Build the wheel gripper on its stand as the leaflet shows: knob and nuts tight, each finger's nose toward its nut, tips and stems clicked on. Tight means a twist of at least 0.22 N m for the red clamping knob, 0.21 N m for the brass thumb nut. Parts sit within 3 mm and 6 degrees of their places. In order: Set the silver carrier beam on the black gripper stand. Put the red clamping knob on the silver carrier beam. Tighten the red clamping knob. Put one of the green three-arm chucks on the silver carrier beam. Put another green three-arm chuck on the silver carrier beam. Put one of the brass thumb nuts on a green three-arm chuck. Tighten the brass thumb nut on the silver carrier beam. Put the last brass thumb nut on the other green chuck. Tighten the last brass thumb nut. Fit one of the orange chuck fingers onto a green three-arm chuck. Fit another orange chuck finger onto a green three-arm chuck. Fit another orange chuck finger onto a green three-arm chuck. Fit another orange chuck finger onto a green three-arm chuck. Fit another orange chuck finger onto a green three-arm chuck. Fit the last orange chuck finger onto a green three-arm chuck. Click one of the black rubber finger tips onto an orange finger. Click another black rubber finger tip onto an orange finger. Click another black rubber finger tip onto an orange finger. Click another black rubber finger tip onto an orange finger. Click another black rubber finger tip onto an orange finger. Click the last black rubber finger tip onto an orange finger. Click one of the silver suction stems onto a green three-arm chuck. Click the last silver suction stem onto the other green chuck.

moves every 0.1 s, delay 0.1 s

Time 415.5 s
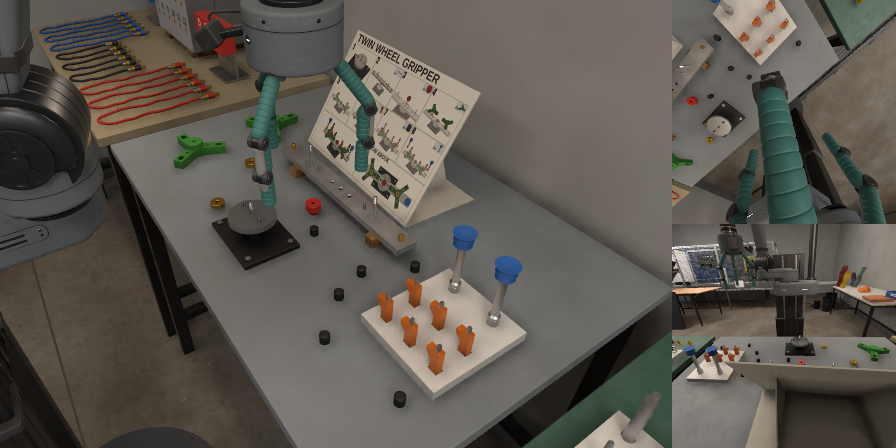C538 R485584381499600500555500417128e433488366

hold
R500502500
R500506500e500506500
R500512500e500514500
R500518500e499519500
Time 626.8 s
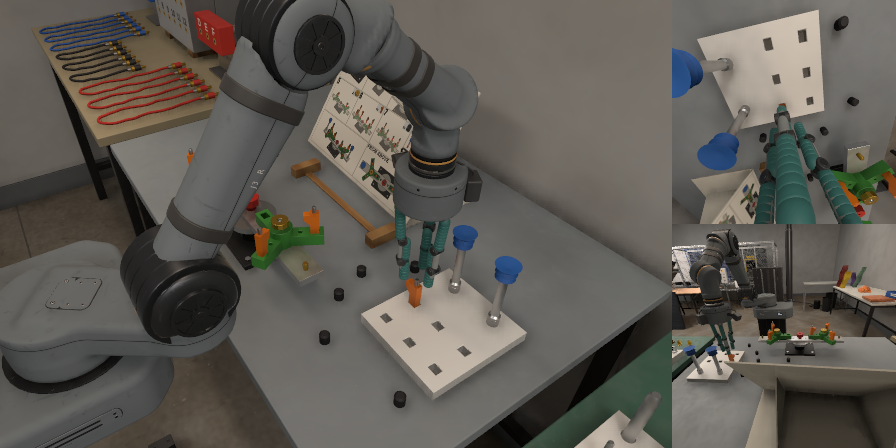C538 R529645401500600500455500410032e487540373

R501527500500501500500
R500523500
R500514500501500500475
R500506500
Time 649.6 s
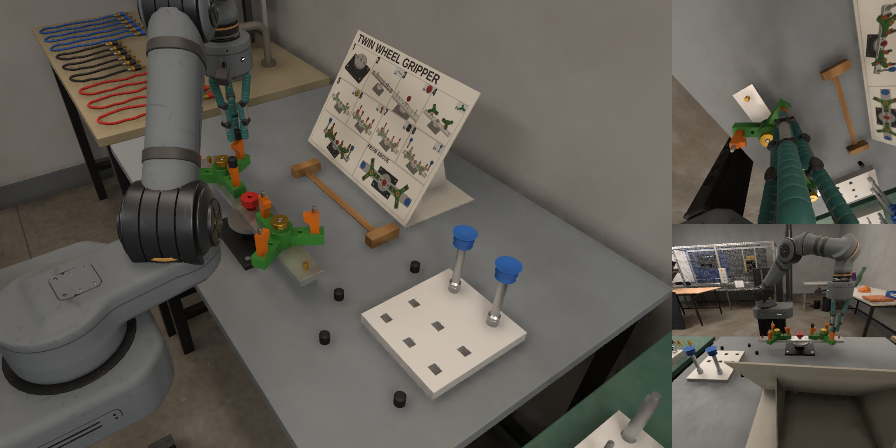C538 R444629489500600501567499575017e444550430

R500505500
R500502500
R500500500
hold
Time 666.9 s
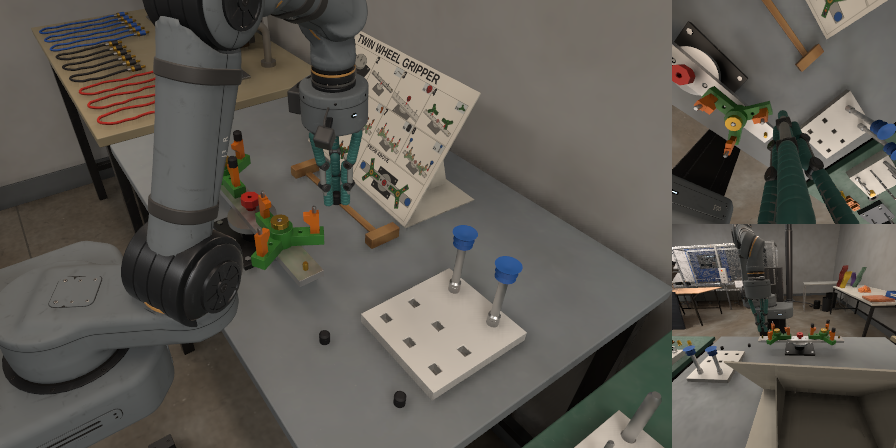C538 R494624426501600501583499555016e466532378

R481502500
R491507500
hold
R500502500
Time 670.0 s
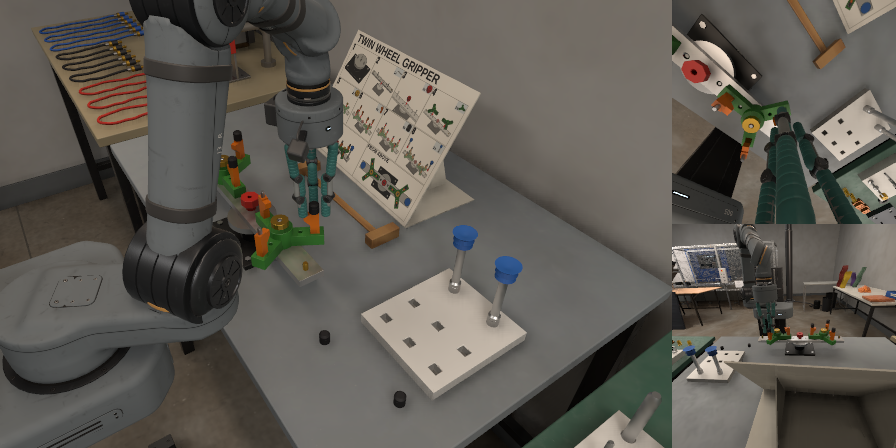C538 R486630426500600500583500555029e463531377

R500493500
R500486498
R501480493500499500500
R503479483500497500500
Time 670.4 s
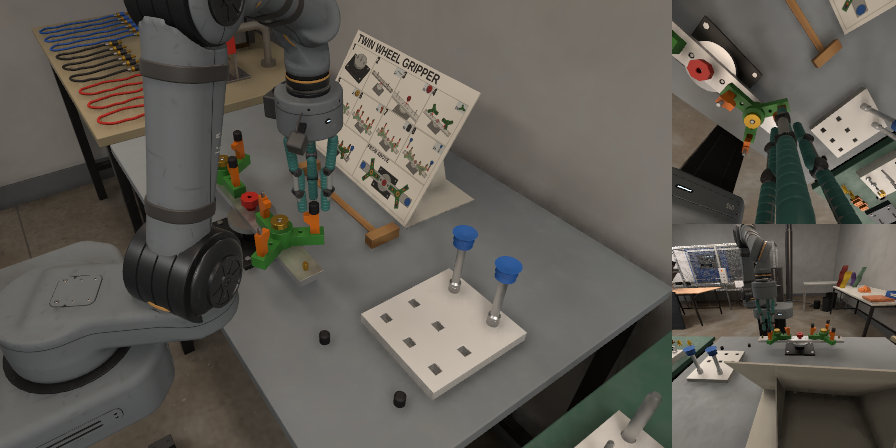C538 R486625425500600500583500556029e462531376

R505485466500493500500
R506494451499488500503
R507502442499486500500
R507513442499485500500
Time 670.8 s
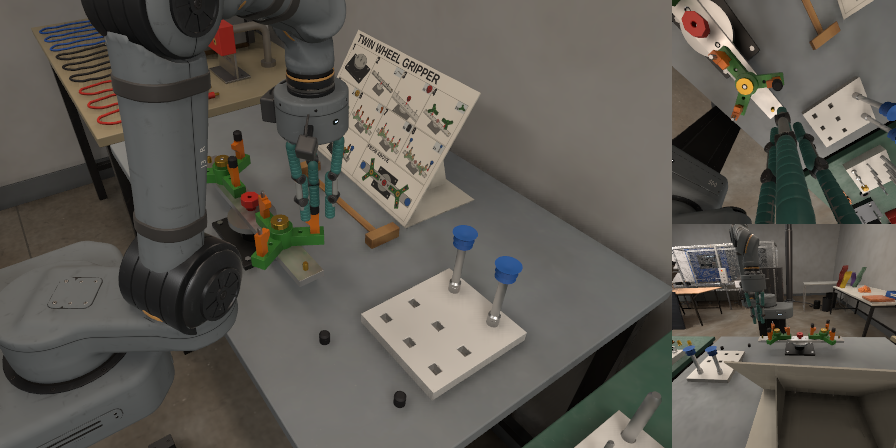C538 R488620409500600501575499566030e459528363

R507529448499485500500
R506544459499485500500
R504554472499485500500
R502555483499486500500
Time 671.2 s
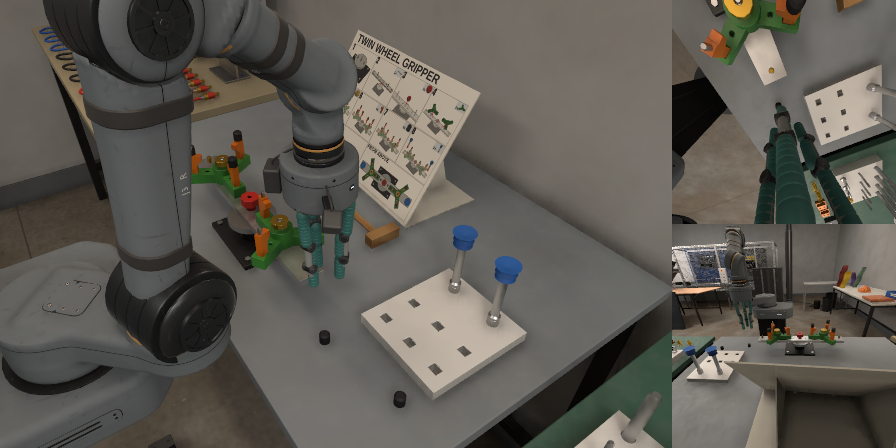C538 R491635388500600500558499582032e457528351

R501549492500489500500e527511517
R501539497500492500500e523514514
R500526498e513512510
R500514501501499499500
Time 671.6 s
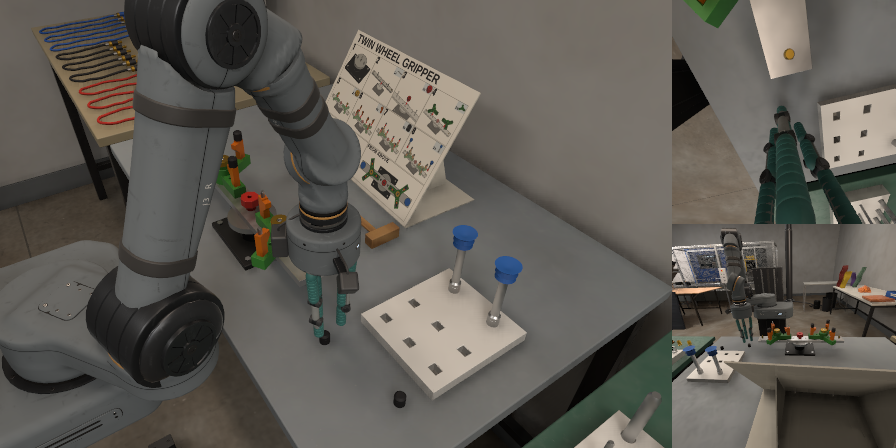C538 R491655384499600499545501589032e468533358

R500506502
hold
hold
hold
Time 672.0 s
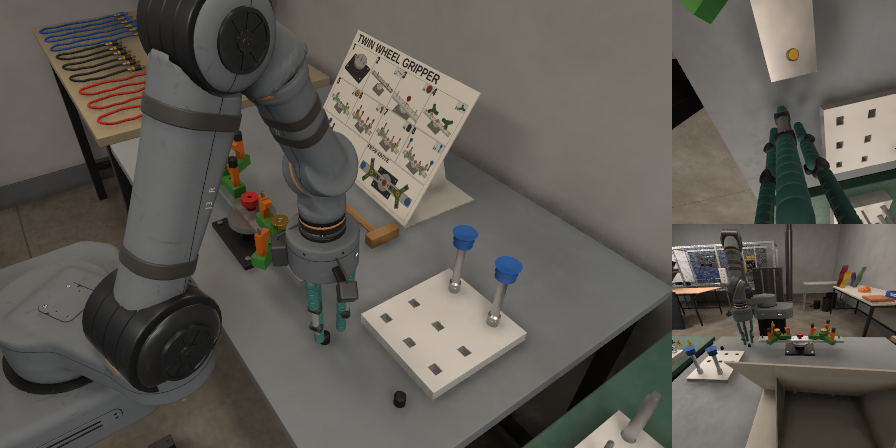C538 R491657385500600500544500590032e470534360

hold
R500503500
R499507500
R498512500
R499514500e506509506
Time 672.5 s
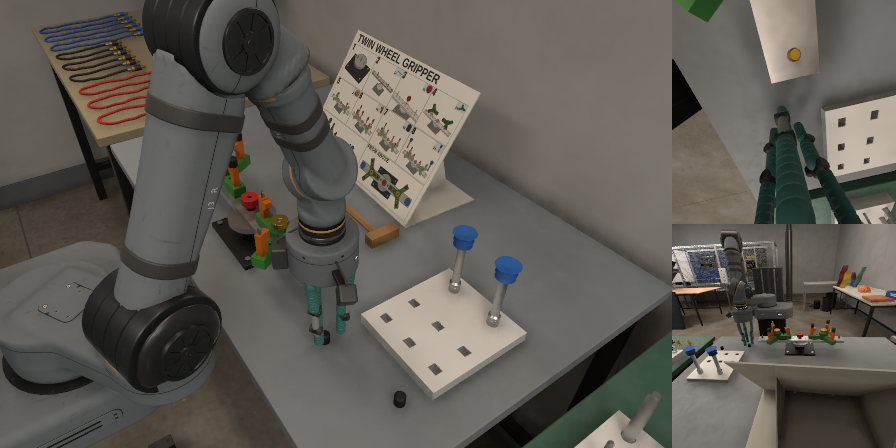C538 R491660385500600500544500590032e471535361

R500512500e505508504
R500507500500500500476e503504503
R500503501
hold
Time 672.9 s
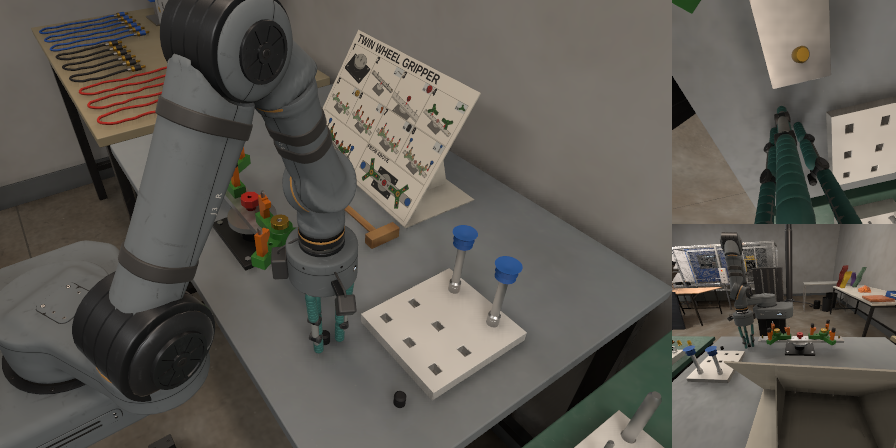C538 R491664385500600500544500590028e473538363

hold
hold
hold
hold
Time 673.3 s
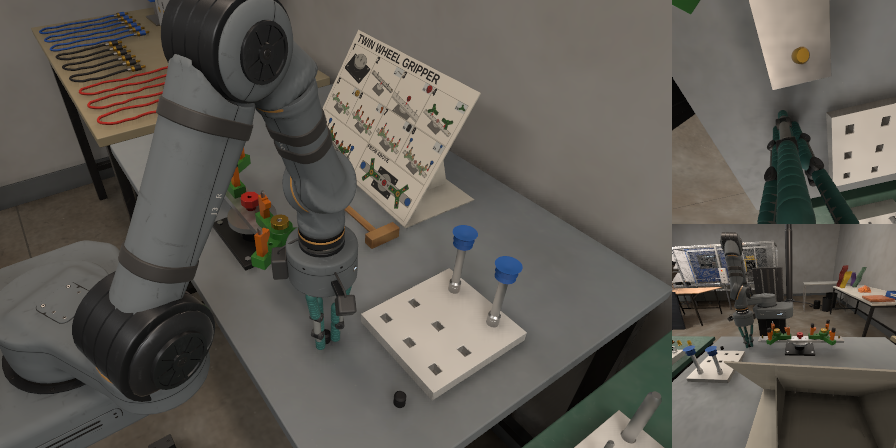C538 R491664385500600500545500590017e473538363

hold
R500499500
R500494500
R499487500
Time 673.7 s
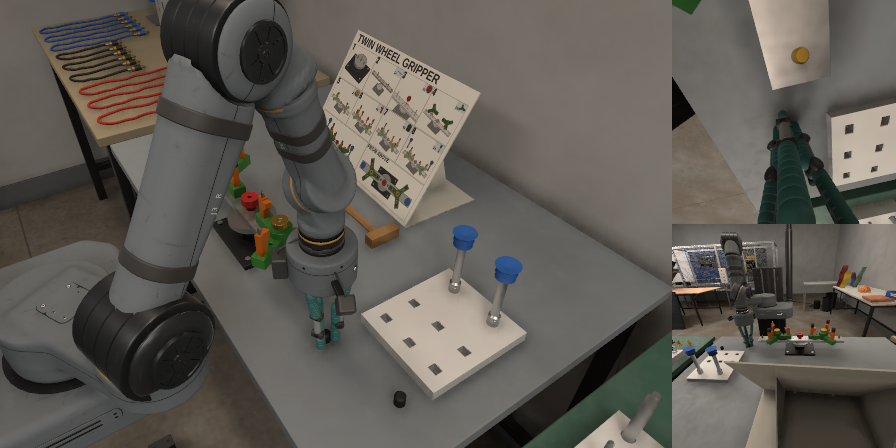C538 R491664385500600500545500590016e473538363

R498475501500504500500
R495464504500508501500
R489454512500512501500
R482449519500516500500
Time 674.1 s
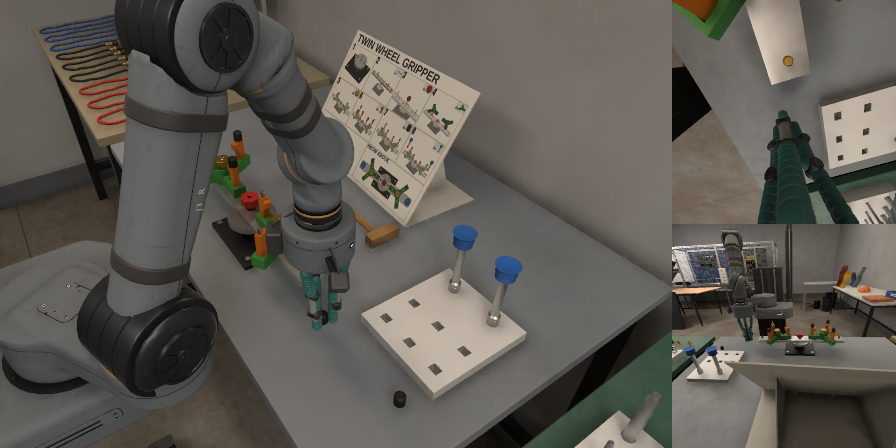C538 R489651386500600500552500586016e467533357

R474451527499517501500
R467457533499518501500
R464465537499518501500
R464471537500516501500
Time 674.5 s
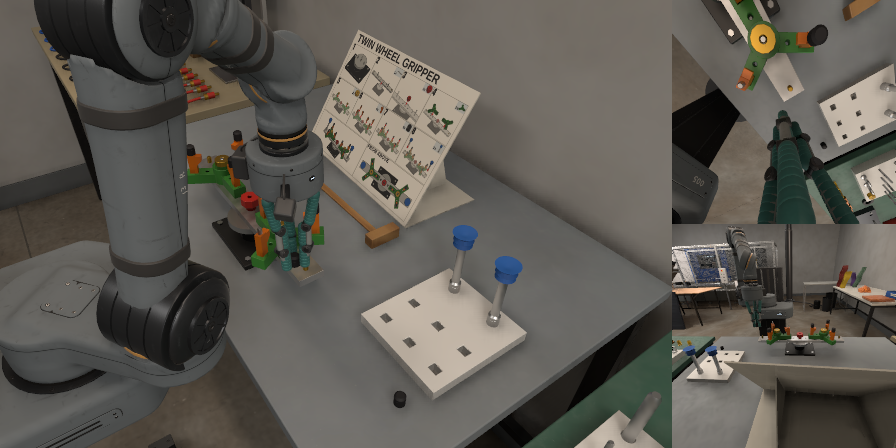C538 R478630398501600500572499569016e456528351

R469480532500512502500
R475489525500509501500
R485500516501505501500
R493506508
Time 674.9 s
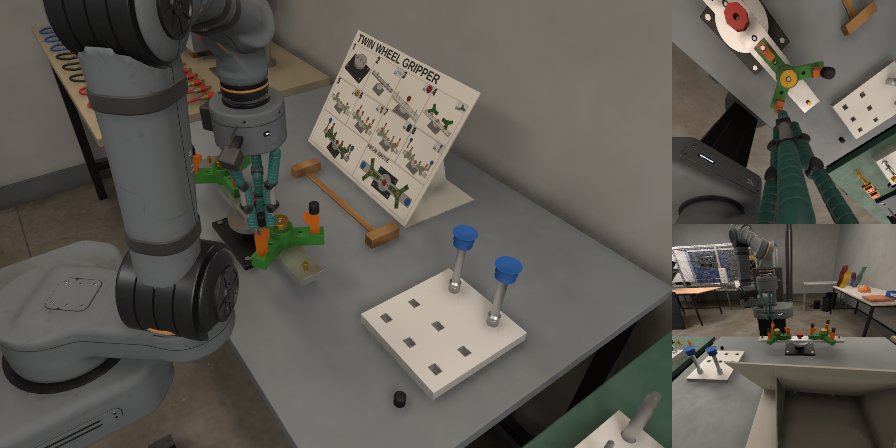C538 R466623411501600499583500556016e455528356

R497505502
hold
R500500500
hold
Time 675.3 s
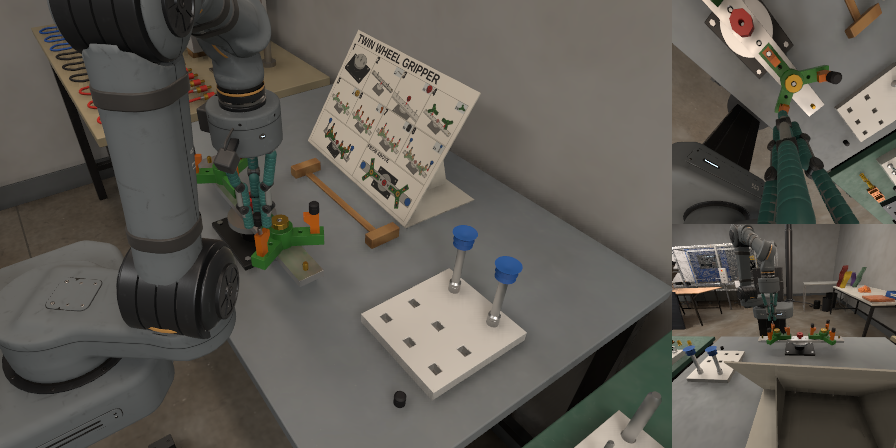C538 R465625412500600500583500556016e455528358

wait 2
R501501500499501500500
R501502500
R500504500
R500504500
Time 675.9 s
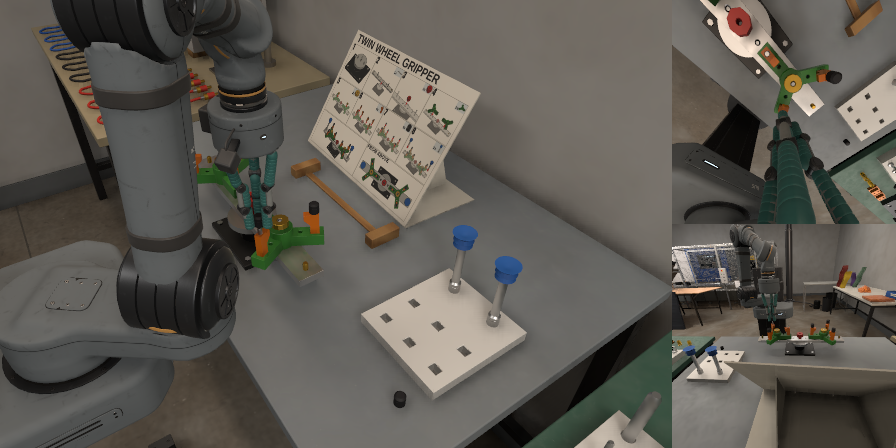C538 R465626412500600499583501555016e455528359

R500504500
R500504500
R500505500
R500505500
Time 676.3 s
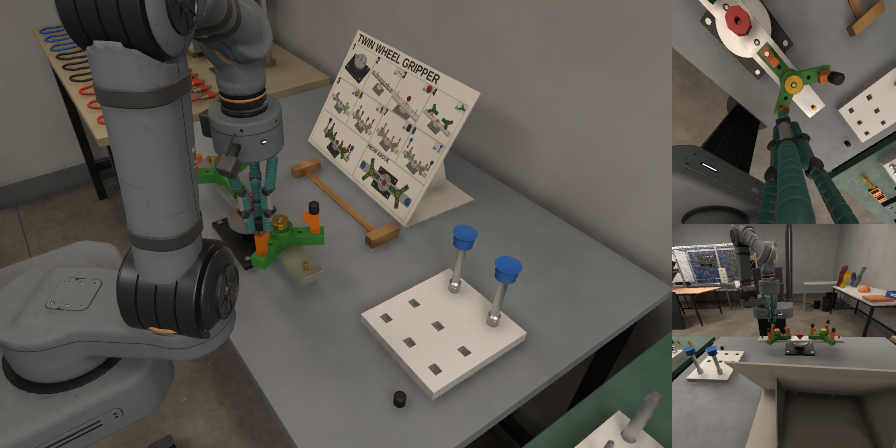C538 R465627412500600500583500555016e455528360

R500505500
R500505500
R500505500
R500505500
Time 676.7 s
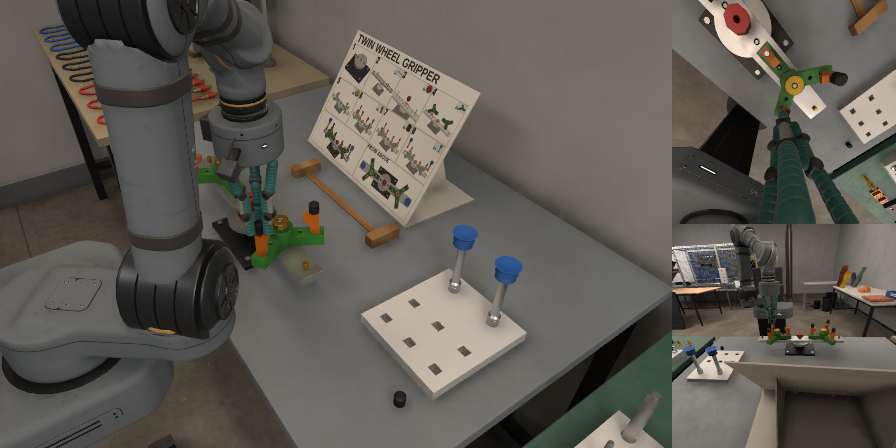C538 R465629412500600500583500555016e455528360

R500506500
R500506500
R500506500
hold
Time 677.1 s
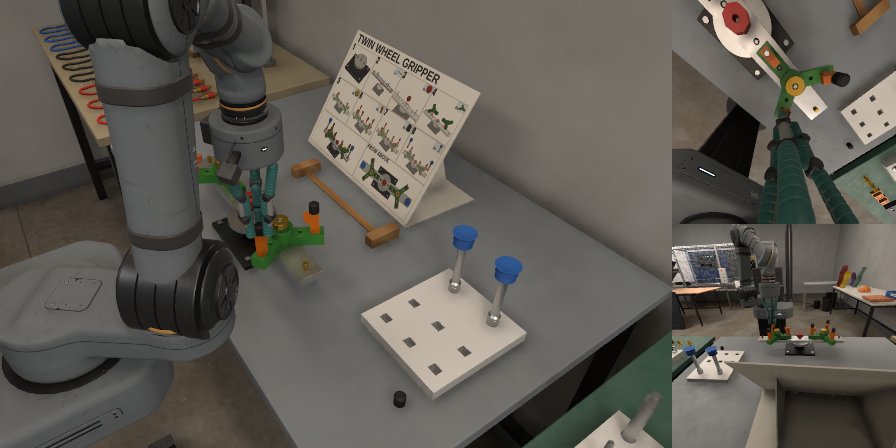C538 R465630412500600500583500555016e455528361

R500502500
R501500500
hold
hold
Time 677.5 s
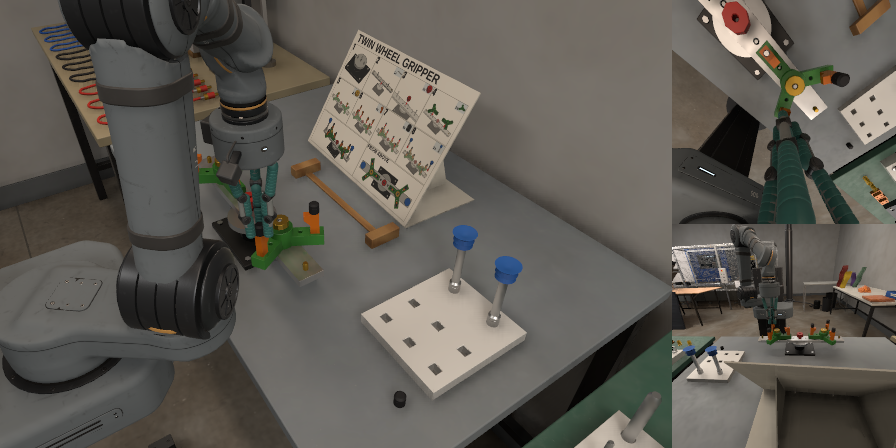C538 R465630412500600499583501555016e455528361

R500500500500500500514
R500500500500499500511
hold
hold
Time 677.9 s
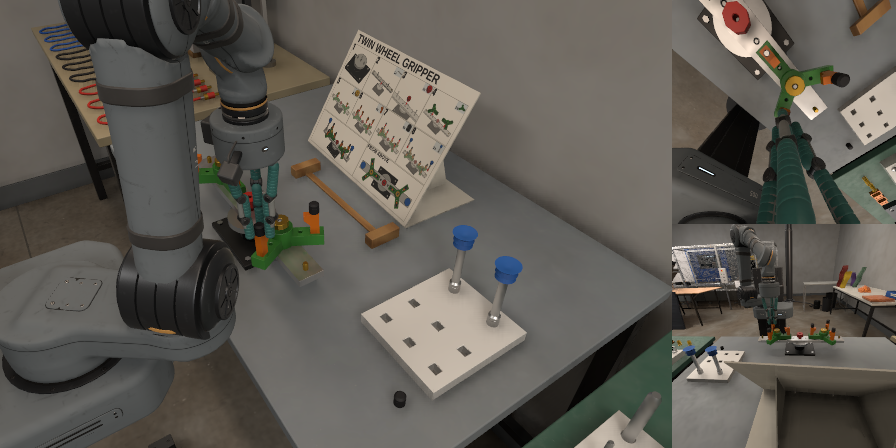C538 R465630412500600499583501556025e455528361

hold
R500496500
R500490500
R502485498
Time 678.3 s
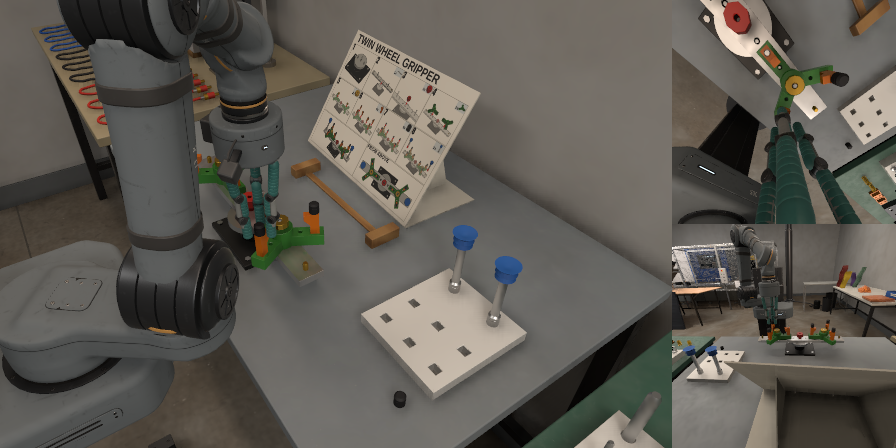C538 R465629412500600500583500556028e455528360

R504484495
R513489487
R523497478500501500504
R532506468
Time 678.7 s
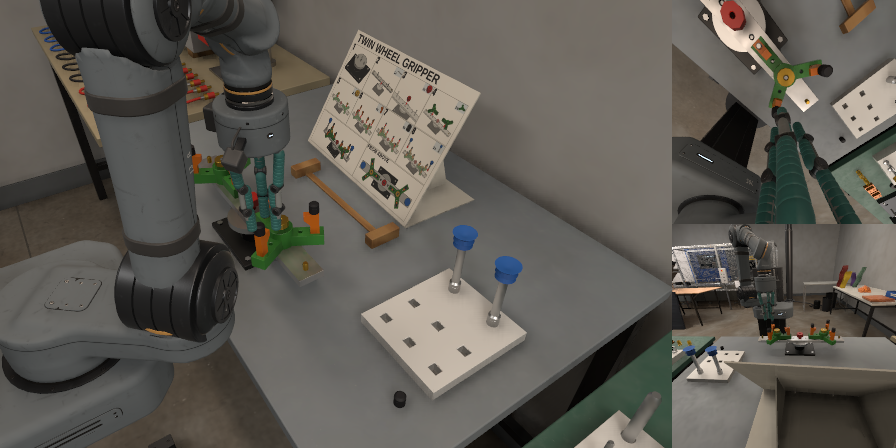C538 R469623408500600500583500556028e455528356

R539511461
R542515458499500499500
R542517457
R542519458
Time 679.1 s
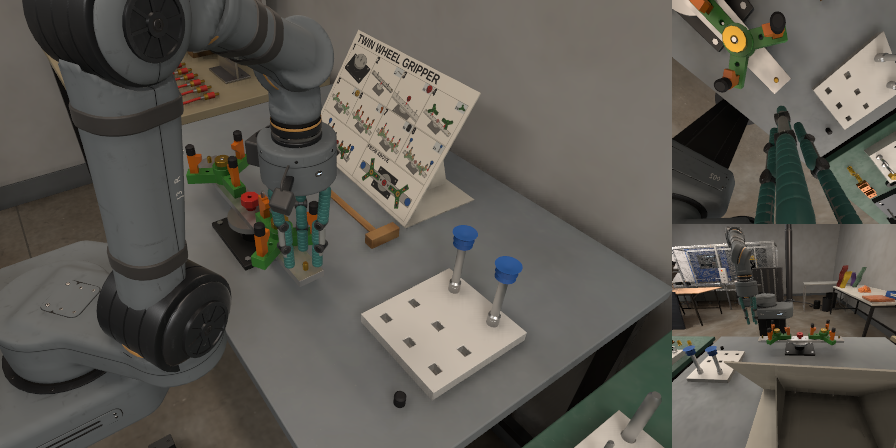C538 R486628391499600500583501555032e456528348

R542520458
R541521458
R541523458
R539527461e529512492
